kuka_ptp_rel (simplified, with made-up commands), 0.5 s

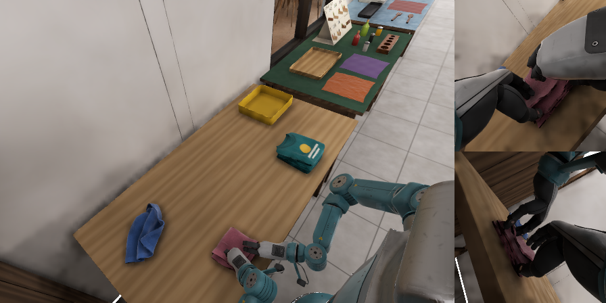R joints 52 25 -96 118 -37 -76 71, 446 10 836, 66 5 -75, 64 49 60, 46, tips 15 16 124, 21 77 125, 4 77 126. L joints 60 38 -79 123 17 -78 72, 461 83 832, 10 -5 -99, -97 22 -10, 33, tips 15 -24 124, 21 -72 126, 4 -73 125. Torso joints 268. Base. Camera 290 262 1719, 45 -49 -75, -78 -62 -7

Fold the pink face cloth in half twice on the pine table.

R: PTP_REL {A1 -0.05, A2 -0.02, A3 -0.03, A4 -0.06, A5 -0.06, A6 0.01, A7 0.04}
R: GRIP(48.4)
L: PTP_REL {A1 4.39, A2 0.15, A3 1.17, A4 -1.51, A5 8.80, A6 1.01, A7 -3.52}
L: GRIP(46.8)
L: SET_thumb({thumb_x 0.0, thumb_y 9.1, thumb_z 0.4})
L: SET_index({index_x 0.0, index_y -5.7, index_z 0.0})
L: SET_middle({middle_x 0.0, middle_y -5.7, middle_z 0.0})
